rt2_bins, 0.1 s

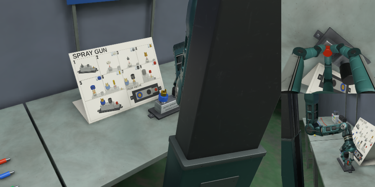R 345 -126 912, 0 0 -100, -50 87 0, 14, tips 0 -15 151, 12 7 151, -14 8 151. Base. Camera -513 326 1498, 81 -22 -54, -24 -97 4

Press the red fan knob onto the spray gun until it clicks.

0 128 128 127 128 128 128 215 128 128 128 129 128 128 128 128 128 128 128 128
